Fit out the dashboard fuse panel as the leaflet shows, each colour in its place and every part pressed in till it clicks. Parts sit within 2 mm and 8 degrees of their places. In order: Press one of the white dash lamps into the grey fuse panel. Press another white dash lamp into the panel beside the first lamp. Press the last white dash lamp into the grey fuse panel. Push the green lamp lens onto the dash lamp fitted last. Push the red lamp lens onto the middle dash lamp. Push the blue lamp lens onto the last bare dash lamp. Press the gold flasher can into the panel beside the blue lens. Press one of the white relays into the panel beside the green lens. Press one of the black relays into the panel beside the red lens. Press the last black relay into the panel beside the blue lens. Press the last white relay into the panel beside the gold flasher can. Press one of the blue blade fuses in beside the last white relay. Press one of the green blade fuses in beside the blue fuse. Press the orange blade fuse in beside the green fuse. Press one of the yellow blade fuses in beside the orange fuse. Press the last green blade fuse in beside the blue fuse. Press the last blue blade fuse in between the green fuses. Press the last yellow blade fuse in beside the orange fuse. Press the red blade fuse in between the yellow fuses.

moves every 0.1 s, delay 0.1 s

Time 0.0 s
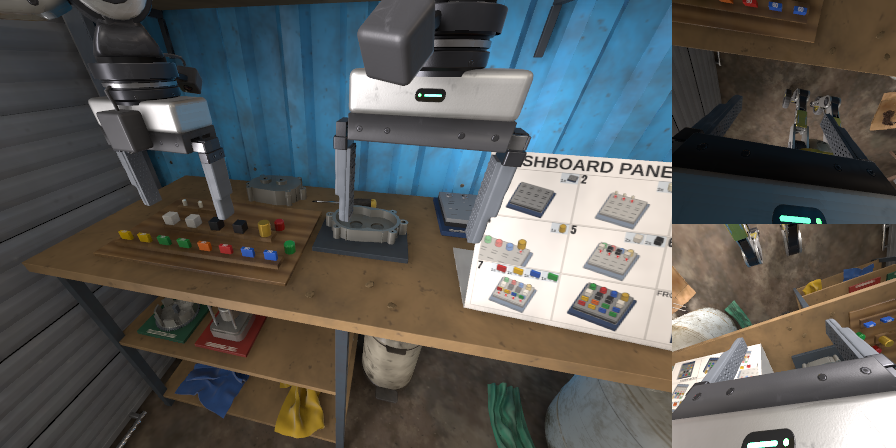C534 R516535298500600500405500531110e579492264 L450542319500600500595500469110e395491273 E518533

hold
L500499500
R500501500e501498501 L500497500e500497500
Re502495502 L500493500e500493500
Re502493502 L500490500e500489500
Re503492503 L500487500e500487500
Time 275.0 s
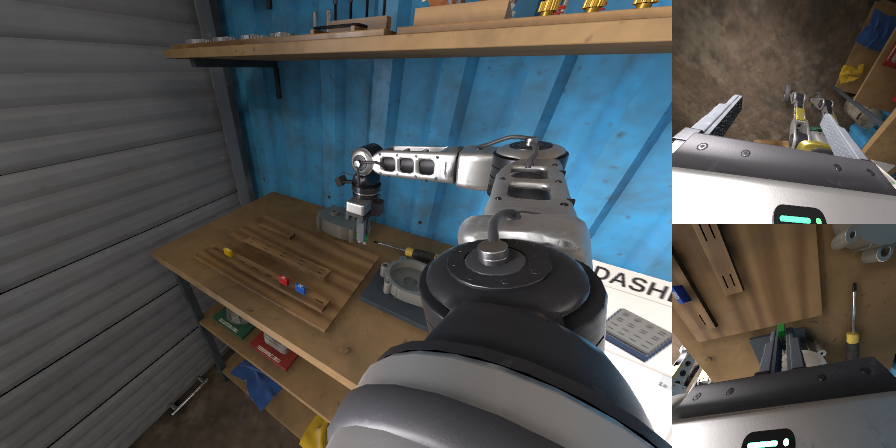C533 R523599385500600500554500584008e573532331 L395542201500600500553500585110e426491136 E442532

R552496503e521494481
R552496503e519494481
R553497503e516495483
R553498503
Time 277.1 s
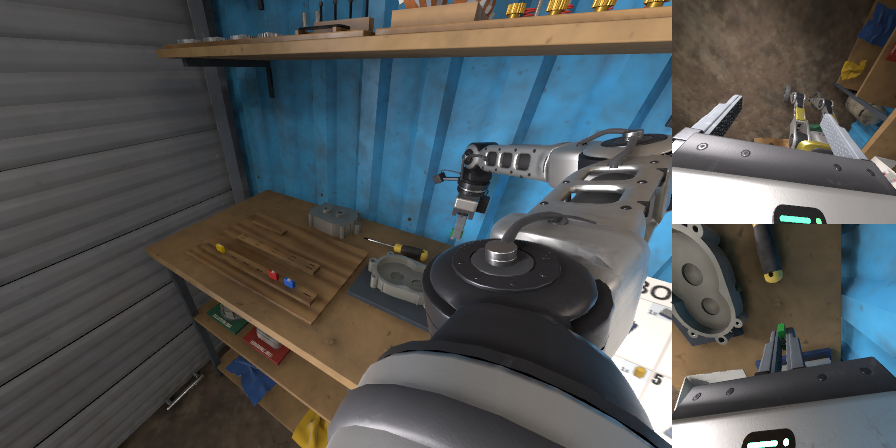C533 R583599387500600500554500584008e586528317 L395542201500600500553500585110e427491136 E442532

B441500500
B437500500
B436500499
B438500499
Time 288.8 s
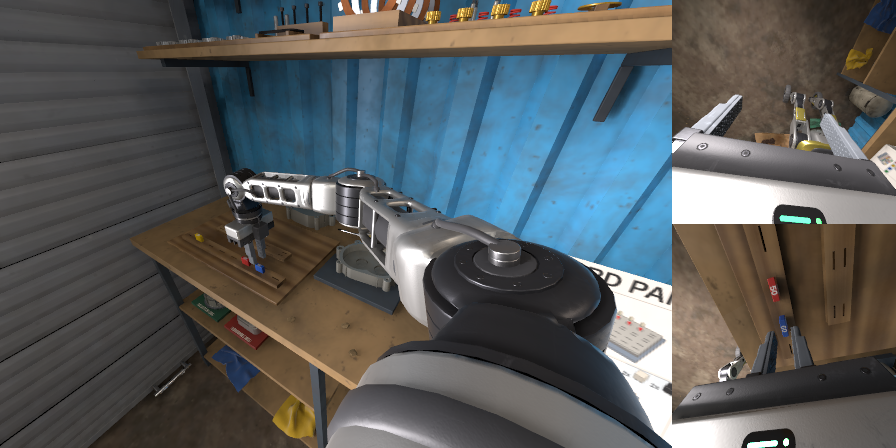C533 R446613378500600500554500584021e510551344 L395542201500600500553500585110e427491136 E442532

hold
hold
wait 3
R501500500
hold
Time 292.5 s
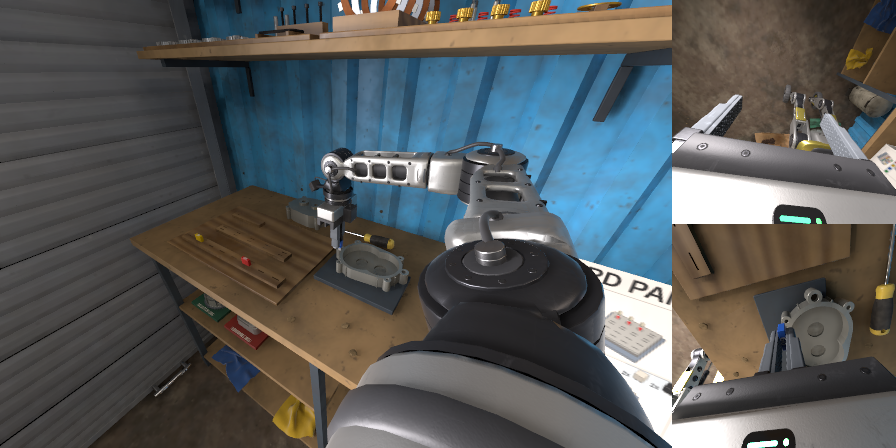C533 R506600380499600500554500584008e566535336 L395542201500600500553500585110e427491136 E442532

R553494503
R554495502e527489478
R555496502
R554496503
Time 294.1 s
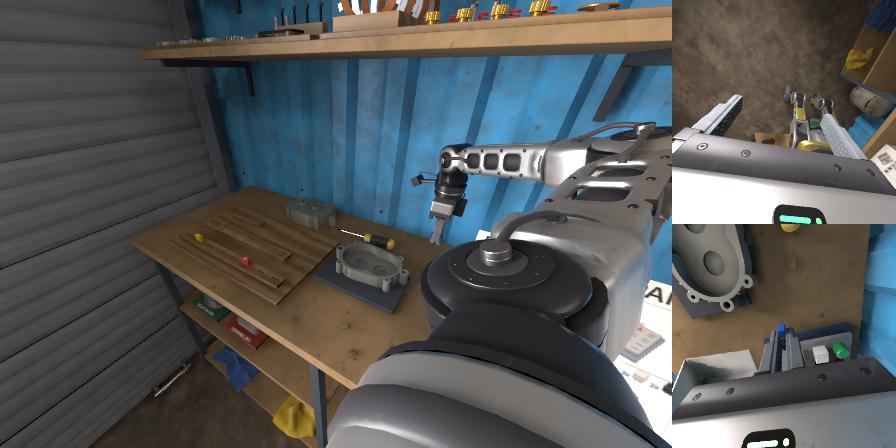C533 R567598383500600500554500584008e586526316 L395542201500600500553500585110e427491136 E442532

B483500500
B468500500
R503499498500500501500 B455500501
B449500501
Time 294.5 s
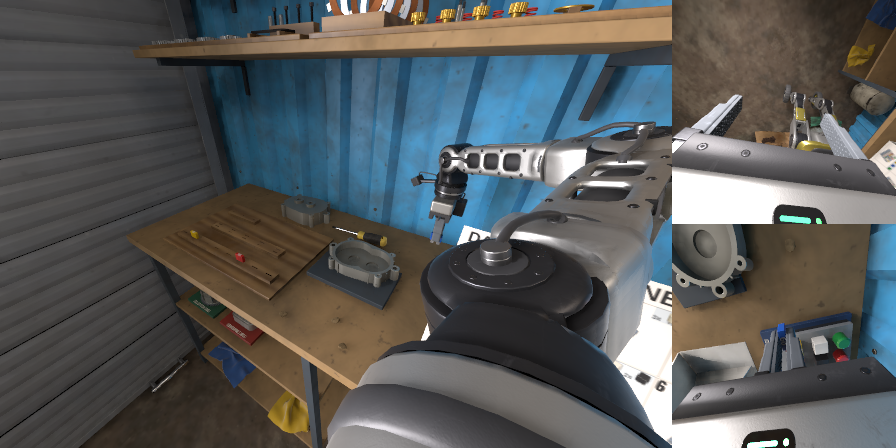C533 R567598383501600500554500584008e585526317 L395542201500600500553500585110e425491137 E442532

B449500500
B457500500
B471500500
B488500500
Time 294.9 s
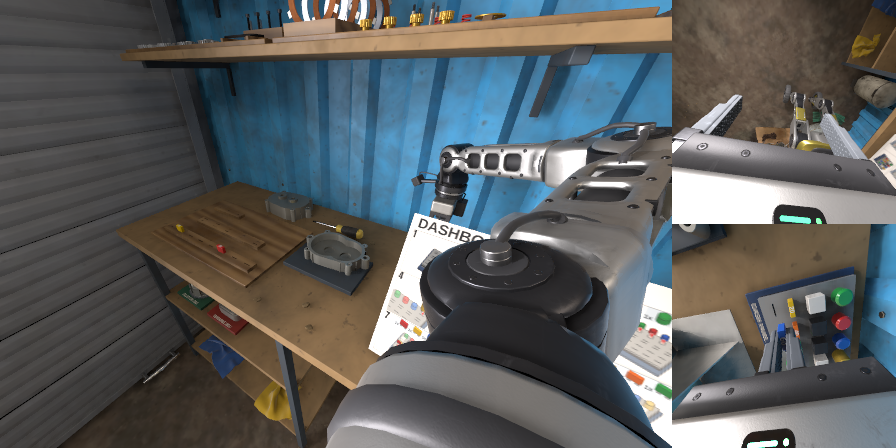C533 R567598383499600500554500584008e586526316 L395542201500600500553500585110e426491137 E442532

hold
hold
hold
hold
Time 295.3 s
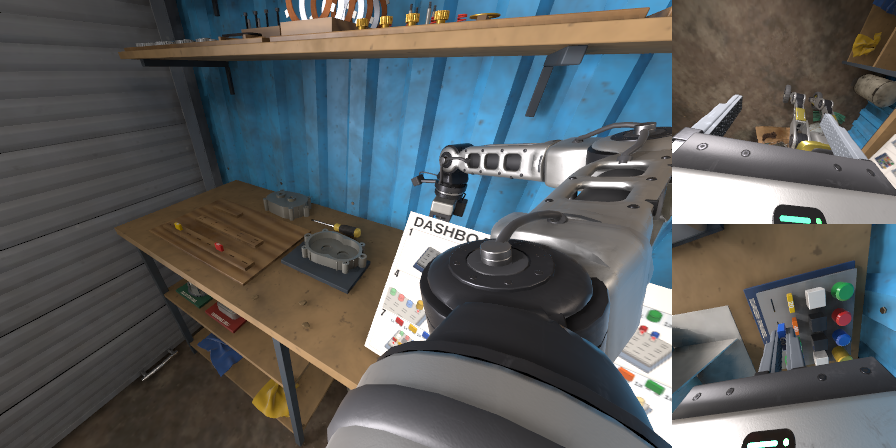C533 R567598383500600500554500584008e587526315 L395542201500600500553500585110e427491136 E442532

hold
hold
R504501496
R508503491
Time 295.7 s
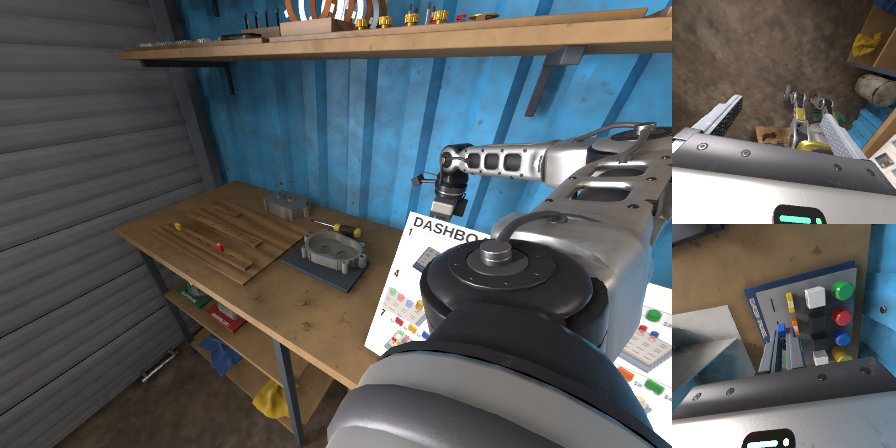C533 R567598383500600500554500584008e586526316 L395542201500600500553500585110e427491136 E442532

R515506484
R520509479
R522513477
R520516479
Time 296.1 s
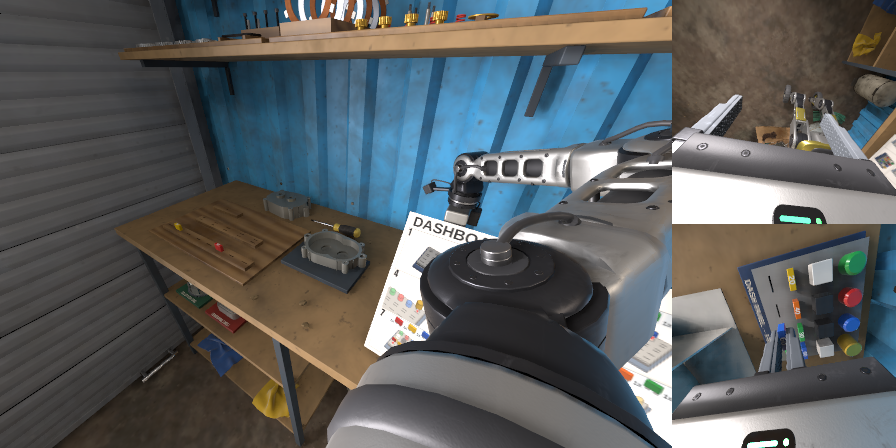C533 R574602375500600500554500584008e590524310 L395542201500600500553500585110e427491136 E442532

R512516487e506504490
R504514496
R500509500
R500505501
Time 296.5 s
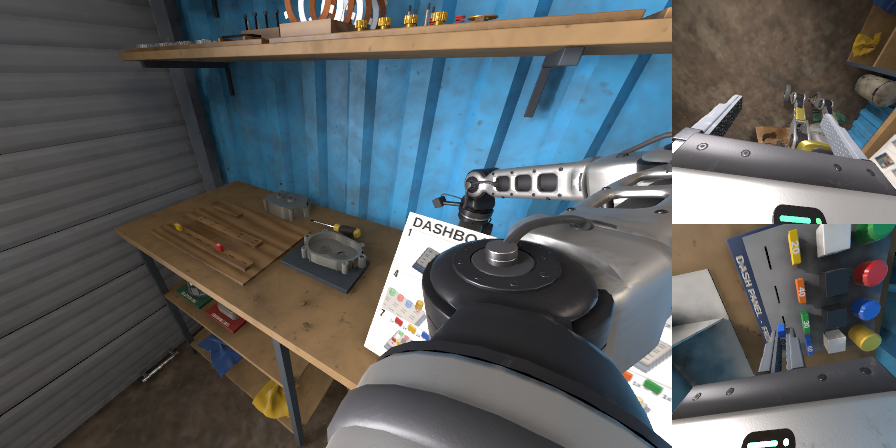C533 R579609371500600500554500584008e592526305 L395542201500600500553500585110e426491136 E442532

hold
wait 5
R499500500
hold
hold
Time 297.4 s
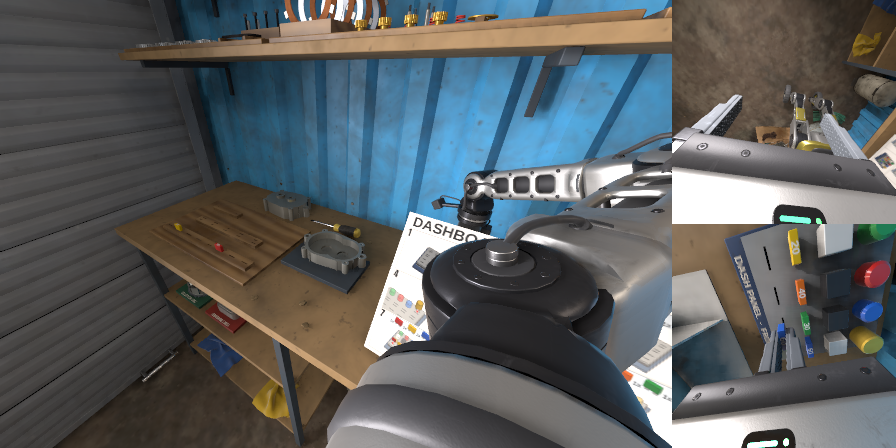C533 R578609371500600500554500584008e592526306 L395542201500600500553500585110e426491136 E442532

hold
R501507500
R501513499
R501512500
R501508500
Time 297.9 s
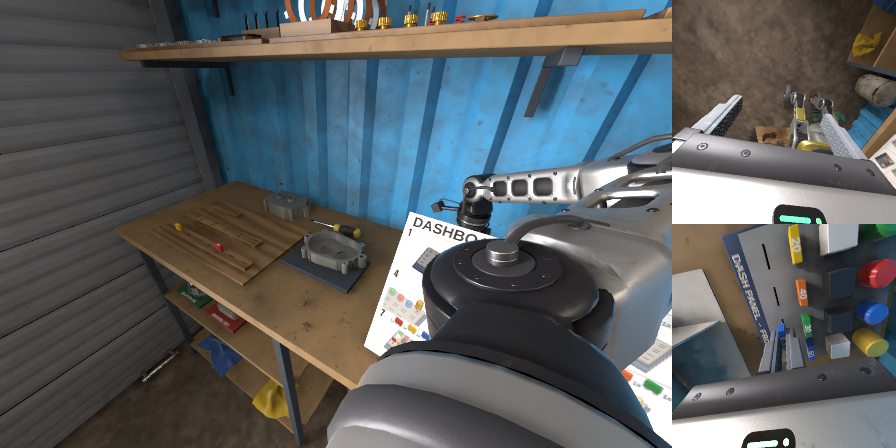C533 R579613371500600500554500584008e592527307 L395542201500600500553500585110e426491136 E442532

R500508500
R500510500
R500512500
R500513500
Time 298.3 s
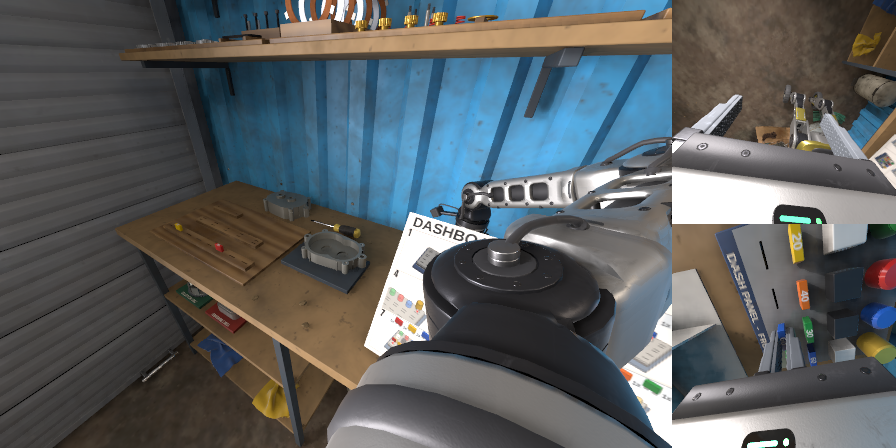C533 R579615371500600500554500584008e592528308 L395542201500600500553500585110e427491136 E442532

R500512499
R500509499
R500505499
R500500499
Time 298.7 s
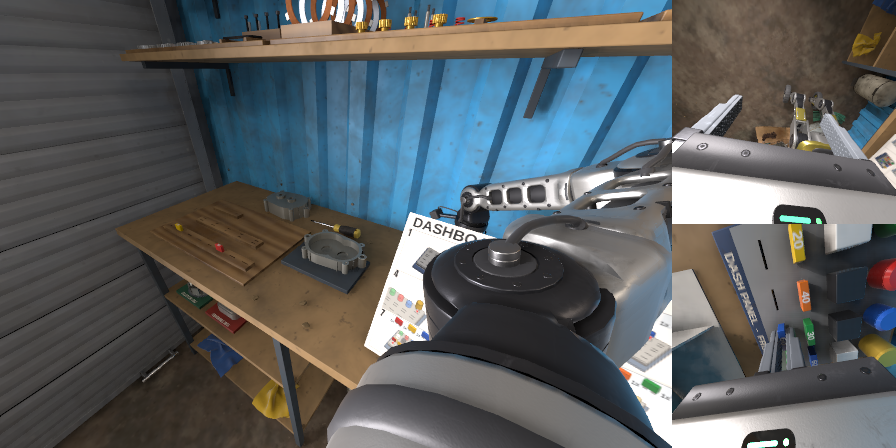C533 R579616371500600501554499584008e591528309 L395543201500600500553500585110e427491137 E442532

R500499499
hold
hold
R500499499500500500510
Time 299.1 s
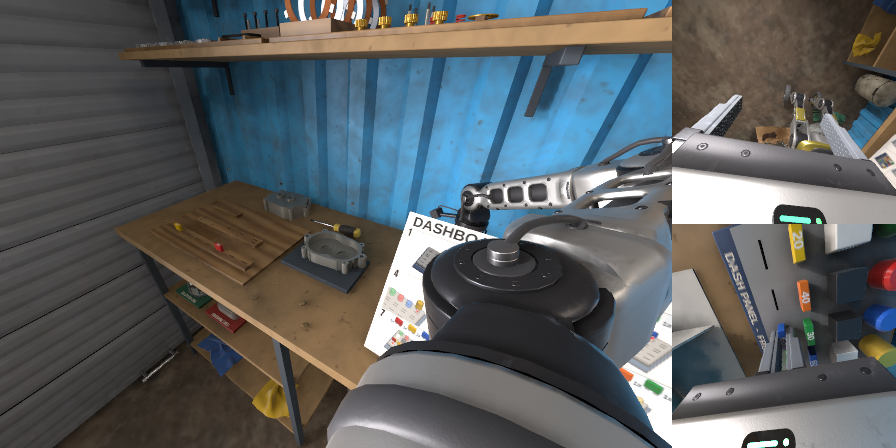C533 R579616371500600500554500584008e591527308 L395542201500600500553500585110e426491136 E442532

R500499499500500500508
hold
hold
R500499501
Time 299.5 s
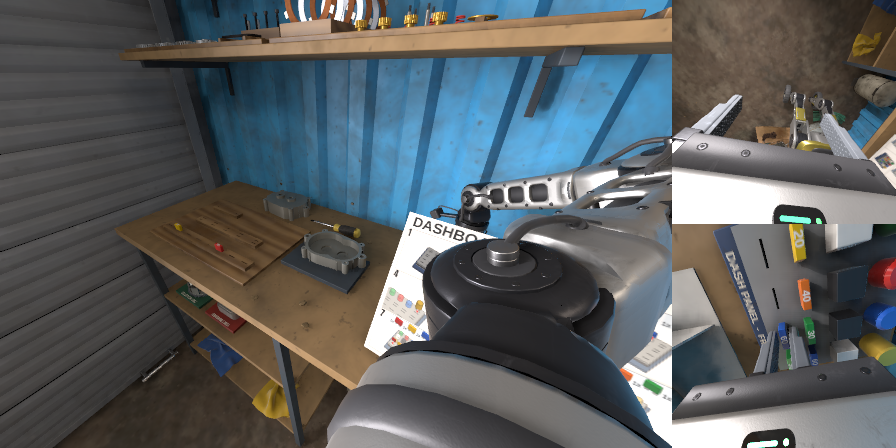C533 R579616371500600500554500584016e591527308 L395542201500600500553500585110e427491136 E442532

R500494501
R499486501e502499496
R496476504e502497495
R491470509500500500505
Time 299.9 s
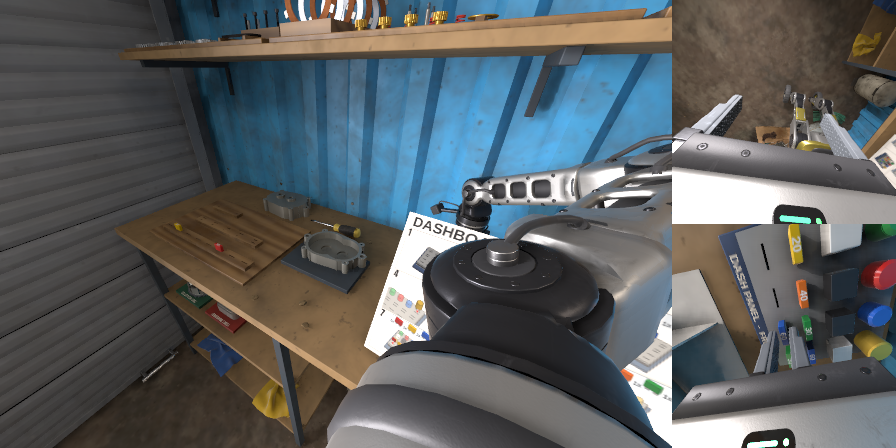C533 R578611371500600500554500584016e592527307 L395542201500600500553500585110e426491136 E442532

R479474520
R466482529
R457489529
R453492525e480510530
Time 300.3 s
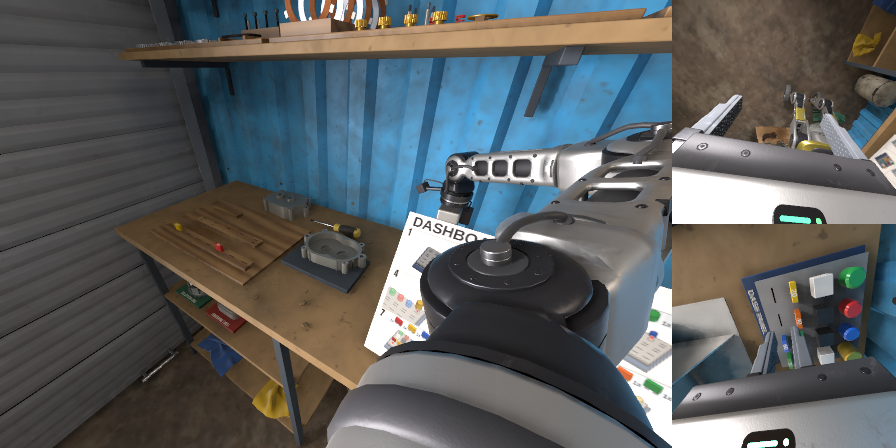C533 R567601381500600500554500584021e588525313 L395542201500600500553500585110e427491136 E442532

R450494522
R449495520
R449497519
R449498518
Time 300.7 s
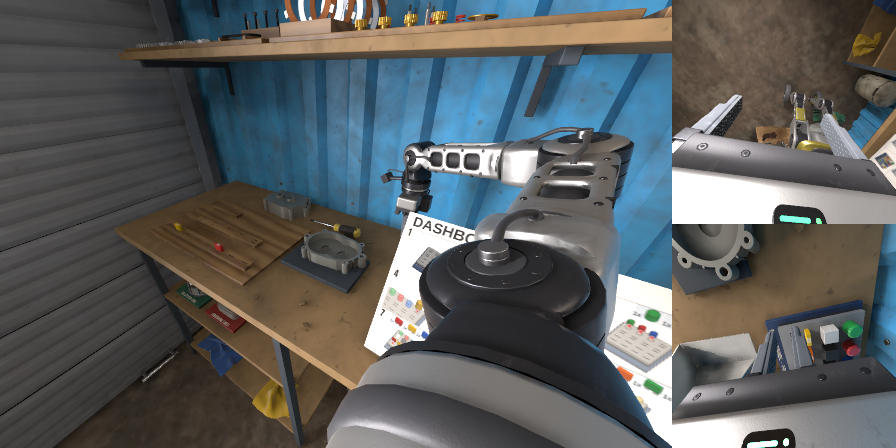C533 R546599390500600500554500584021e579530325 L395542201500600500553500585110e427491136 E442532

R448498515
R447498512
R446499508
R446499504
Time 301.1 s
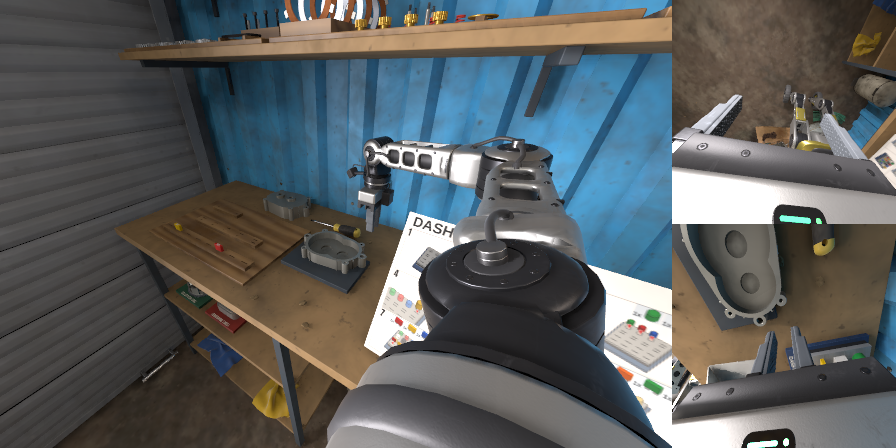C533 R522598396500600500554500584021e565535336 L395542201500600500553500585110e427491136 E442532

R446499500500499500500
R446500496
R446500492
R447500489e467504509
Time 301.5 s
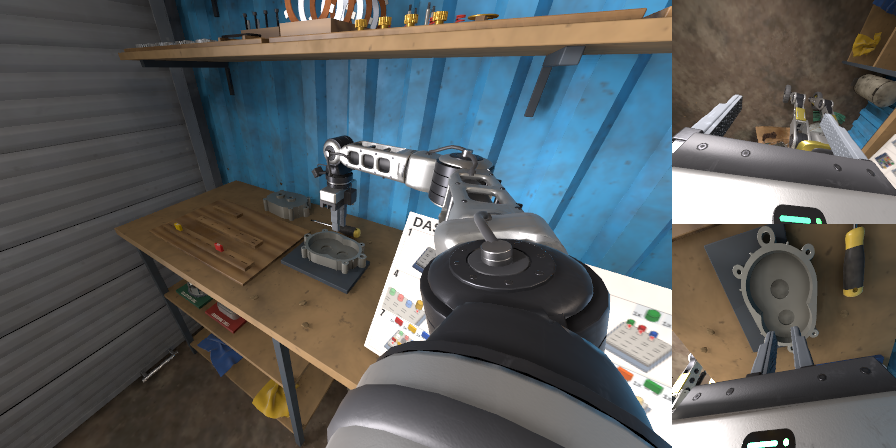C533 R499598396500600500554500584021e550541343 L395542201500600500553500585110e427491136 E442532

R447500486
R447501484
R448502483
R449501482
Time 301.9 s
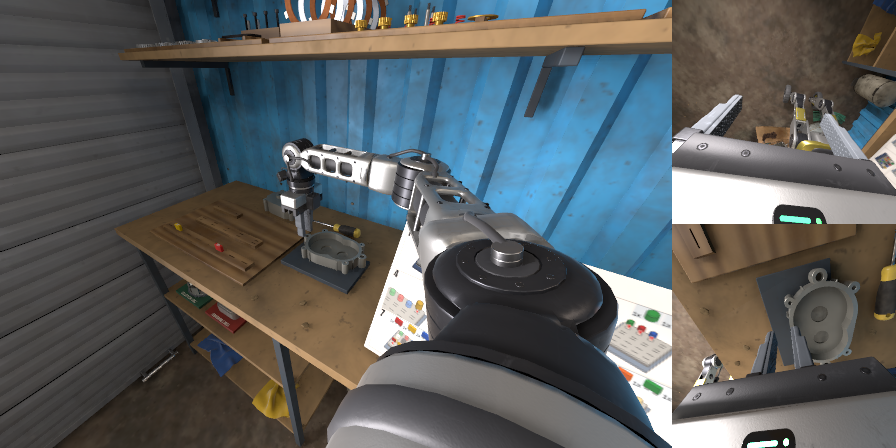C533 R473598389500600500554500584021e531544347 L395542201500600500553500585110e426491136 E442532

R450501481
R451501481
R460501485
R470501489
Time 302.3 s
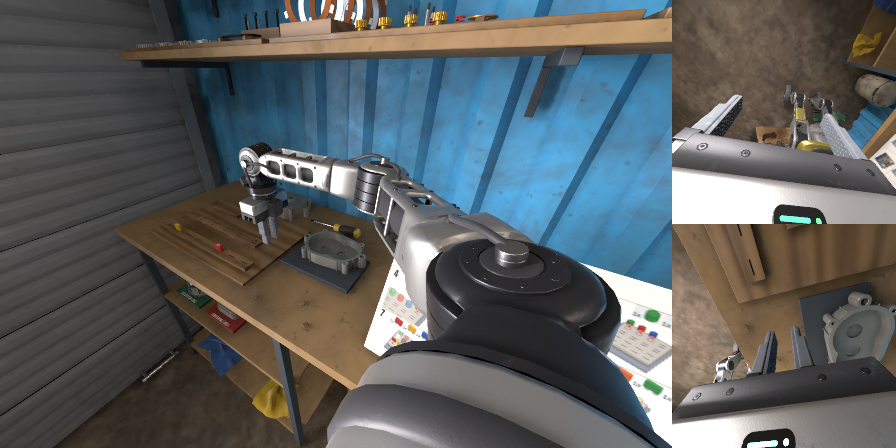C533 R454598382500600500554500584021e518545347 L395542201500600500553500585110e427491136 E442532

R480501492
R486501495
R493500498
hold
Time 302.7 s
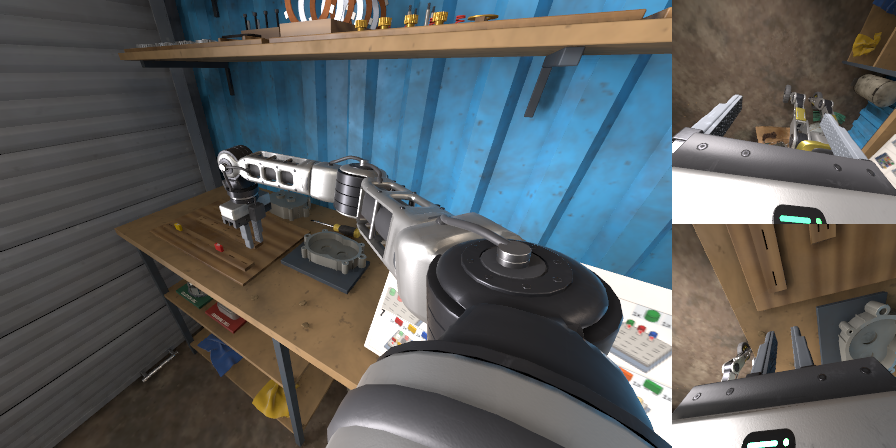C533 R445599379500600500554500584021e509546345 L395542201500600500553500585110e427491136 E442532

hold
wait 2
B501500500
B506500500
B514500500
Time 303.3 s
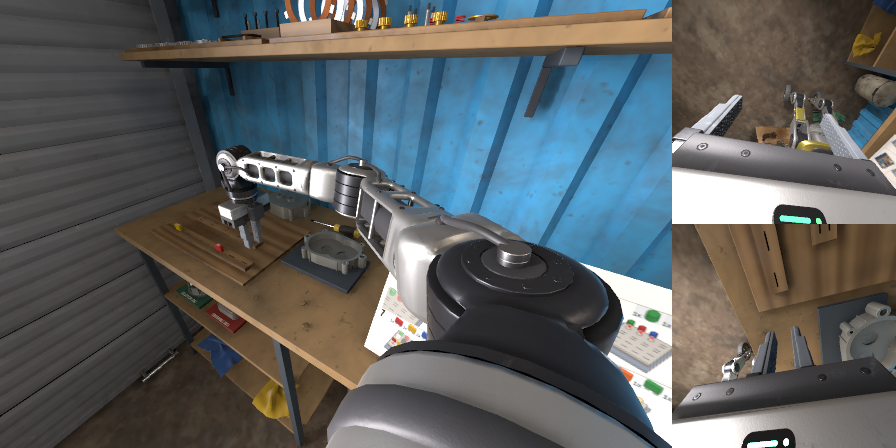C533 R445599379500600500554500584021e509546345 L395542201500600500553500585110e427491136 E442532

B524500500
B534500501
B543500501
B550500501
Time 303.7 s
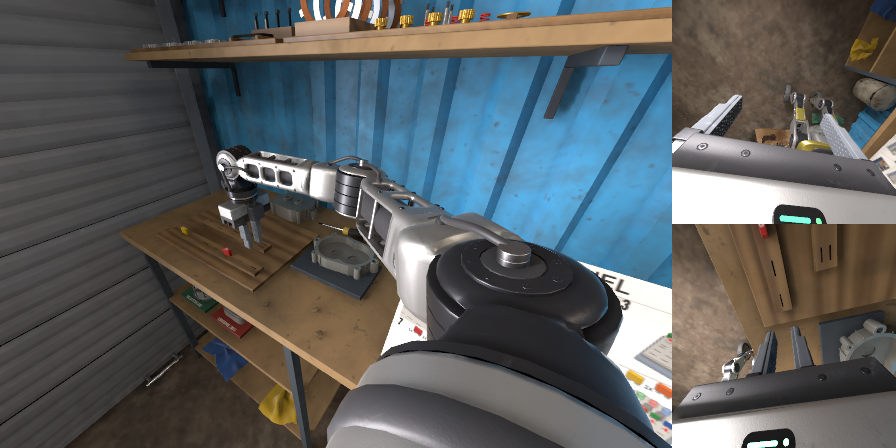C533 R445599379500600500554500584021e511546344 L395542201500600500553500585110e428491135 E442532

B556500500
B561500501
B565500501
B567500501
